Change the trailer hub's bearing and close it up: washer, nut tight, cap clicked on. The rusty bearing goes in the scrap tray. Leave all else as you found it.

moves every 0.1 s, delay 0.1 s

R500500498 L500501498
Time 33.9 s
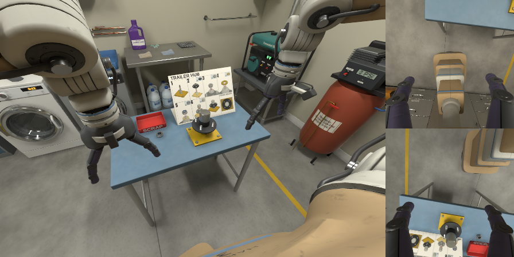C543 R556578343500600500413499450126t500426646i500574647e594494306 L457579300500600500587500550126t500575646i500426647e427503255 E470543

B502499498
B506495493
B511489485
B517483477
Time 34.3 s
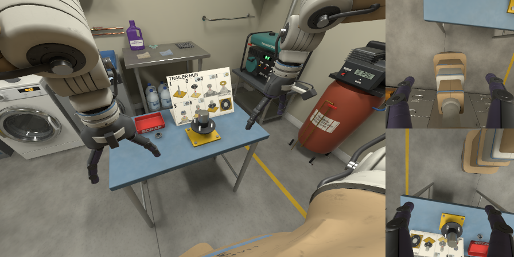C543 R556578343500600500413500450126t500426646i500574647e594494306 L457580300500600500587500550126t500575646i500426647e427503255 E470543

B522478471
R500501500 B526473464
B531468458
L500500499 B535464452
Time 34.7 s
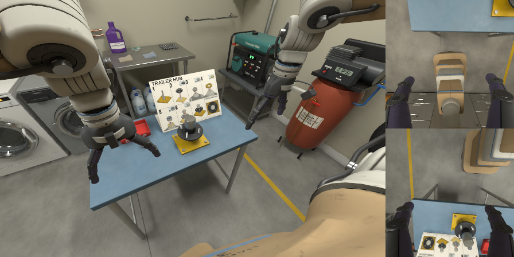C543 R556578343500600500413499450126t500426646i500574647e593494305 L457580300500600500587500550126t500575646i500426647e426503252 E470543

B538460448
B540458445
B543455442
B545453439
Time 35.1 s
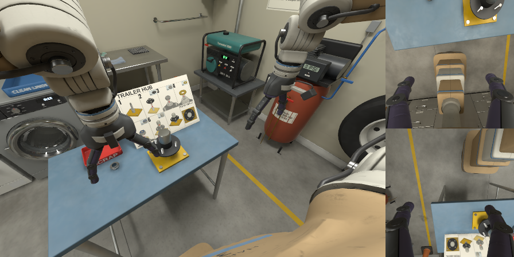C543 R556578343500600500413499450126t500426646i500574647e592494305 L457579300500600500587500550126t500575646i500426647e426503251 E470543

B544454439
B544453439
B543454440
B542456442
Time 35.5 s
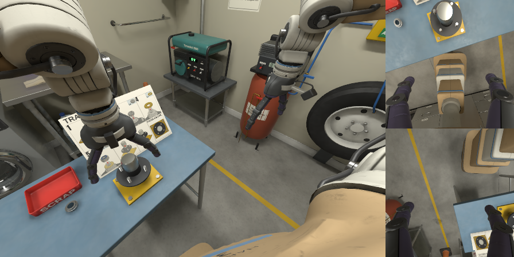C543 R556578343499600500413499450126t500426646i500574647e592494304 L457579300500600500587500550126t500575646i500426647e426503251 E470543

B540458445
B536463451
B533467456
B530470460
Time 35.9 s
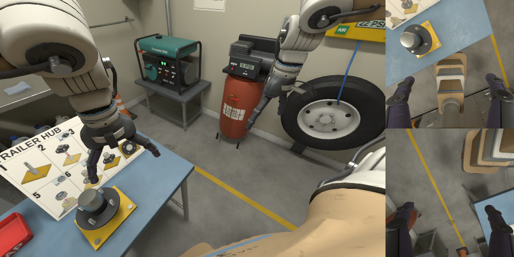C543 R556578343499600500413499450126t500426646i500574647e592494305 L457579300500600500587500550126t500575646i500426647e426503251 E470543

B524475467
B519481475
B514487482
B508492489
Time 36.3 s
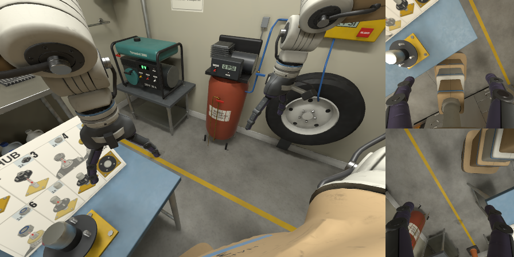C543 R556578343499600500413499450126t500426646i500574647e593494305 L457579300500600500587500550126t500575646i500426647e426503253 E470543

hold
hold
hold
hold
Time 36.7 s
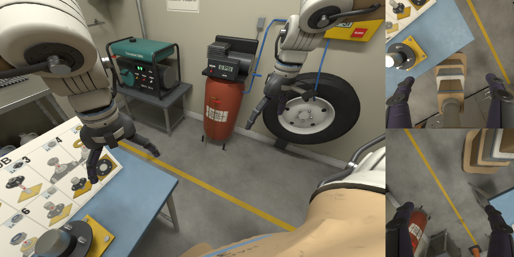C543 R556578343500600500413499450126t500426646i500574647e594494306 L457579300500600500587500550126t500575646i500426647e426503255 E470543

R500501499
hold
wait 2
E512502
E537506
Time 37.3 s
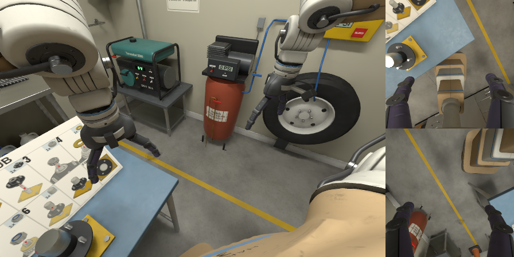C543 R556578343500600500413499450126t500426646i500574647e594494306 L457579300500600500587500550126t500575646i500426647e427503255 E470543

E570512
E603517
E628522
E644524
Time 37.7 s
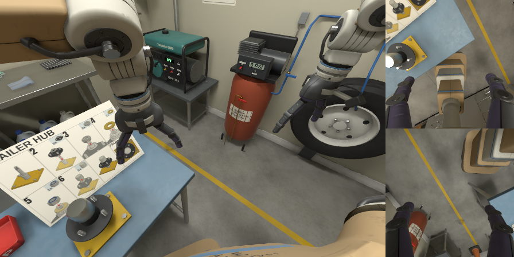C546 R581577327499600500404499471126t500426646i500574647e610494282 L475579308500600500596500528126t500575646i500426647e435502271 E484545

E648525
E638523
E617520
E584514
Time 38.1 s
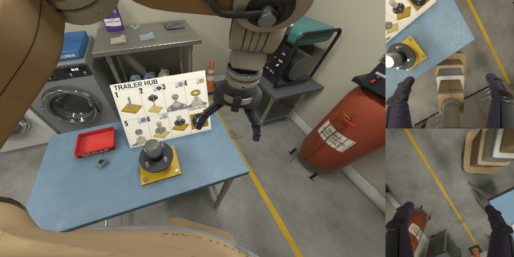C552 R622575262499600500405499532126t500426646i500574647e620491208 L525576307500600500595500468126t500575646i500426647e472500301 E519551

hold
hold
hold
hold
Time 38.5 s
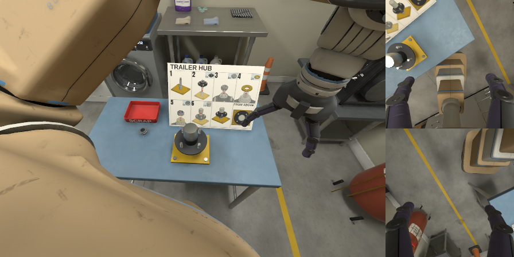C554 R626574226499600500418499557126t500426646i500574647e609490175 L546575297500600500582500443126t500575646i500426647e493499306 E535554

hold
hold
hold
L482508512t500492500i500508500e485496517
L466516524500501500500t500488500i500512500e470492531
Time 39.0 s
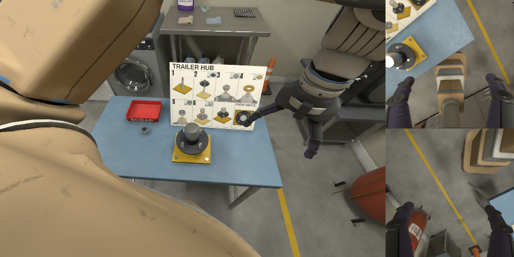C554 R626574225499600500419499558126t500426646i500574647e609490174 L546576297500600500581500442126t500574646i500426647e493499306 E536554

L454522532500502500500t500489500i500511500e462496539
L452523533500503500500t500492500i500511500e461504539
L451524533499503500500t500494500i500511500e460509537
L452524533500503500500t500495500i500511500
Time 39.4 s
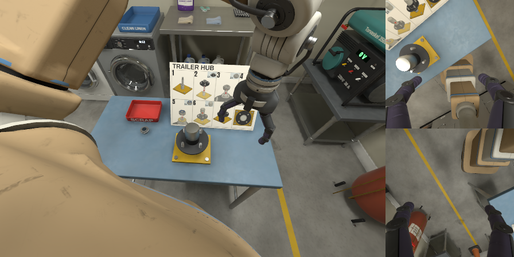C554 R626574225499600500419499558126t500426646i500574647e609490174 L528584310501600500579500439102t500560646i500442647e479497321 E536554

L452525533500504501500t500494500i500511500
L455524532500504501500t500493500i500504500
L459523529500504500500t500492500i500504500
L464521525500504500500t500492500i500504500
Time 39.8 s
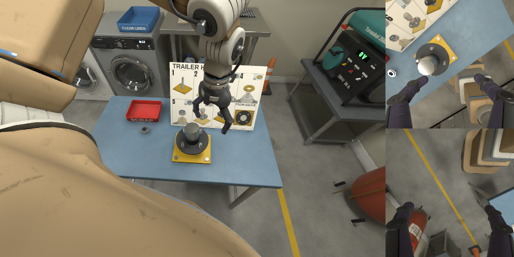C554 R626574225499600500419499558126t500426646i500574647e609490174 L509595324500600500576500435083t500552646i500452647e462503333 E536554

L471518519501504500500t500501500i500507500
L478516514501503500500t500486499i500528495
L485513510t500498500i500500499
L491510506500501501500t500499499i500493500
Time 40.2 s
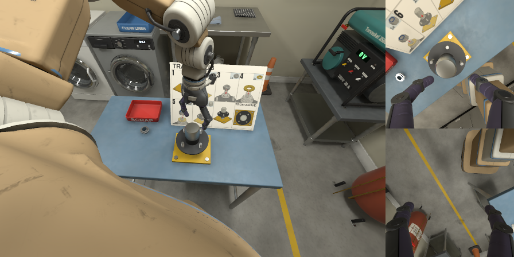C554 R626574225499600500419499558126t500426646i500574647e609490174 L498602332501600500573499431056t500542646i500469645e450508338 E536554

L496506502t500504500
hold
hold
hold
L499512498
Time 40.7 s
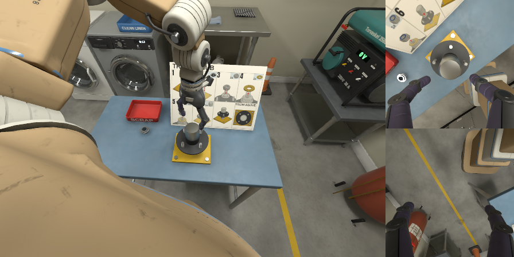C554 R626574225499600500419499558126t500426646i500574647e609490174 L496604333500600500572500431071t500545646i500457646e449509339 E536554

L499524498
L499528498
L499527499
L499524499
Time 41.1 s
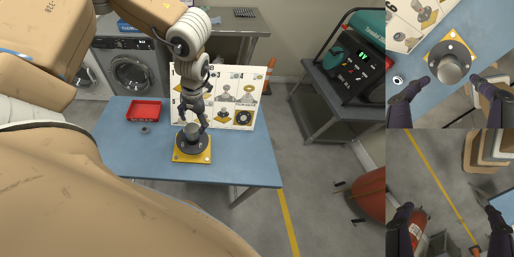C554 R626574225499600500419499558126t500426646i500574647e609490174 L496611333499600500572500431072t500545646i500456646e451514341 E536554

L500520499
L499511500
hold
hold
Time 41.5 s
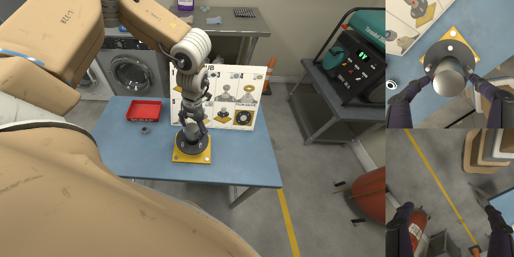C554 R626574225499600500419499558126t500426646i500574647e609490174 L496619333499600500572500431072t500545646i500456646e453520342 E536554

hold
L500501499t500494500i500506500
L500502499t500488500i500512500
Lt500488500i500512500
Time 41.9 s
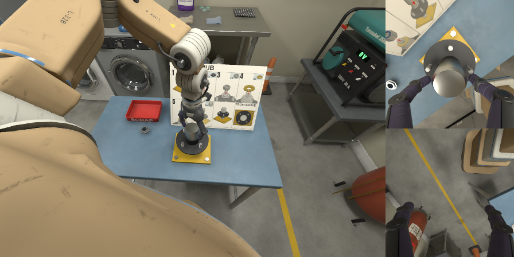C554 R626574225499600500419499558126t500426646i500574647e609490174 L496619333500600500572500431065t500541646i500459646e453520342 E536554

Lt500496499i500507499
Lt500484495i500526493
Lt500468488i500547480
L499499499t500459482i500557468
L499497499i500556469
L499494499t500458481i500557467
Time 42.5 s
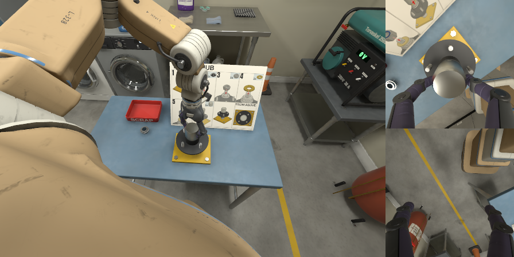C554 R626574225499600500419499558126t500426646i500574647e609490174 L496620333500600500572500431050t500533645i500467646e453520342 E536554

L499489499i500557467
L499485499
L499483500
L499480500
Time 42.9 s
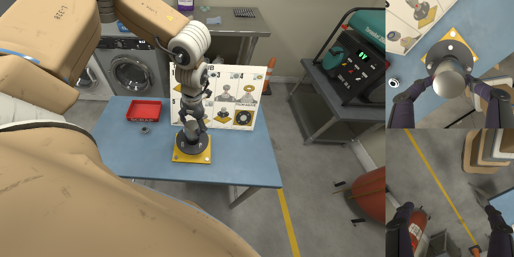C554 R626574225499600500419499558126t500426646i500574647e609490174 L496614333500600500572500431050t500533645i500467646e452517342 E536554

L502479499
L514476495500501500500
L530476491
L545492486500502500500
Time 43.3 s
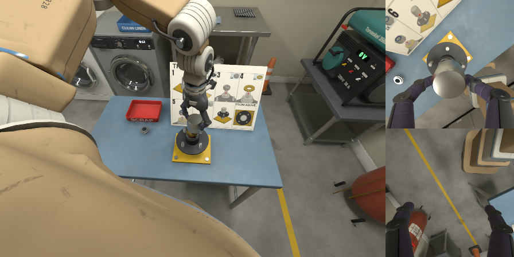C554 R627574225500600500419500558126t500426646i500574647e609490174 L501605332500600500572500430050t500533645i500467646e452512340 E536554

L554514484500503500500
L555532483500505500500
L549542485500505500500
L540550487500505499500
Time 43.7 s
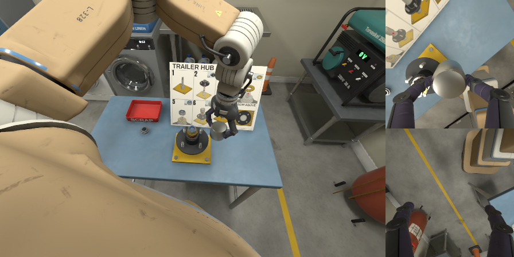C554 R626574225500600500419500558126t500426646i500574647e609490174 L522611325499600500568500427050t500533645i500467646e473515334 E536554

L533556489501505498500
L525560492501504498500
L517558495501504499500
L508546498501503499500
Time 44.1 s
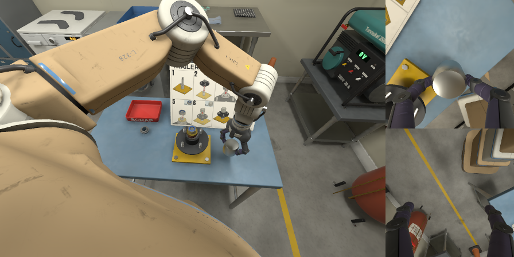C554 R626574225500600500419500558126t500426646i500574647e609490174 L536635321499600499563500423050t500533645i500467646e490532326 E536554

L502534499501502498500
L499523501
L498516500
L498509500
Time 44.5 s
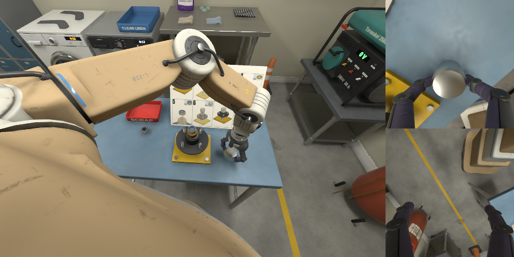C554 R626574225499600500419499558126t500426646i500574647e609490174 L538648321500600500561500421050t500533645i500467646e494544322 E536554

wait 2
L499501500
Lt500467488i500547479
Lt500488497i500518496
L499501500500499500500t500501500i500499500
Lt500503500i500497500
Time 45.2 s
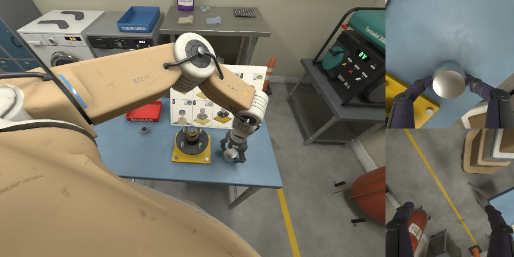C554 R626574225499600500419499558126t500426646i500574647e609490174 L538649321500600500561500421051t500533645i500466646e494545322 E536554

Lt500504500i500496500
Lt500511500i500490500
Lt500510501
L499499500t500506501i500494501
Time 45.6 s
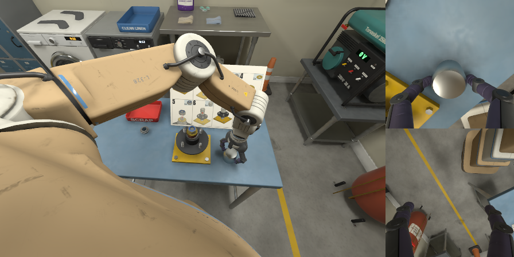C554 R626574225499600500419499558126t500426646i500574647e609490174 L538649321500600500562500422063t500540645i500461646e494545322 E536554

L499497499
L499491499
L499484500
L498481500e496490506
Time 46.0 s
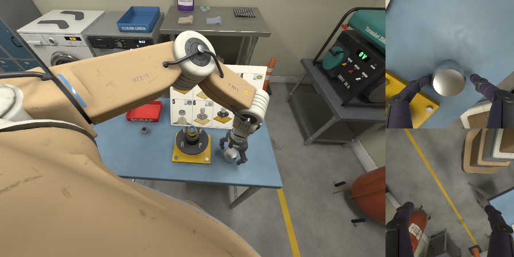C554 R626574225499600500419499558126t500426646i500574647e609490174 L538647321500600500562500422075t500546646i500454647e494544322 E536554

L498478500e495487506
L495467501500501500500
L491452502500502500500
L479445505499503501500
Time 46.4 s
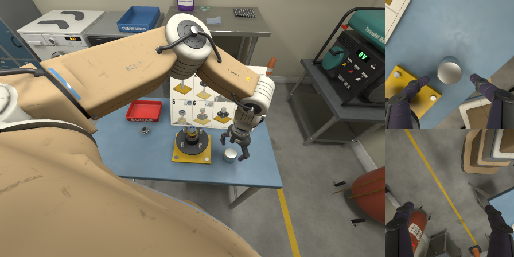C554 R626574225499600500419499558126t500426646i500574647e609490174 L537636321501600501562500421075t500546646i500454647e491537325 E536554

L467446509499504501500
L454452513499505501500
L446464515500506501500
L444477515500506501500
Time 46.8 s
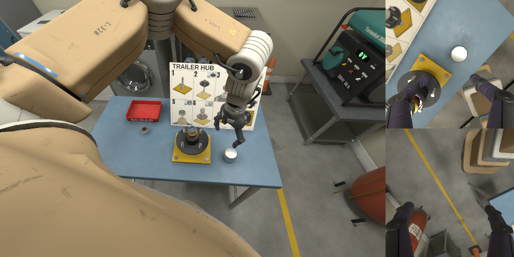C554 R626574225499600500419499558126t500426646i500574647e609490174 L525614325501600501557500418075t500546646i500454647e477520333 E536554

L447489514499506501500
L455498512499505501500
L463503510499505501500
L476507507
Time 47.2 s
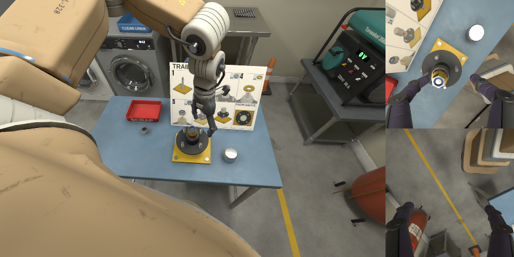C554 R627574225499600500419499558126t500426646i500574647e609490174 L504607331501600501550500413075t500546646i500454647e456514340 E536554

L485508503500502501500
L492506501
hold
hold
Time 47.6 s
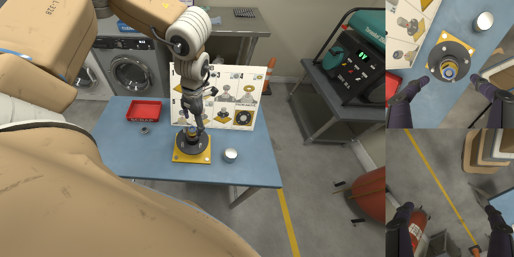C554 R626574225499600500419499558126t500426646i500574647e609490174 L497610333500600500547500412075t500546646i500454647e450515341 E536554

hold
hold
hold
L499501499
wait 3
L499507500500501500500t500488500i500511500
L499512500
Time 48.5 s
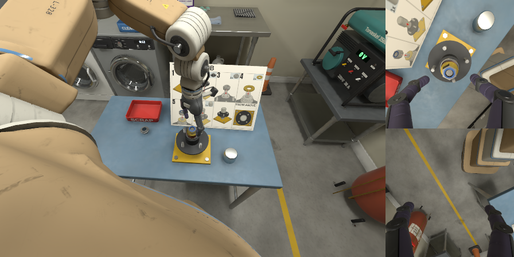C554 R626574225499600500419499558126t500426646i500574647e609490174 L497610333500600500547500412075t500546646i500454647e450516341 E536554

L499515499500502500500t500489500i500512500
L499514499t500495499i500508499
L499512500t500481495i500527492
L499510500t500499500i500501500
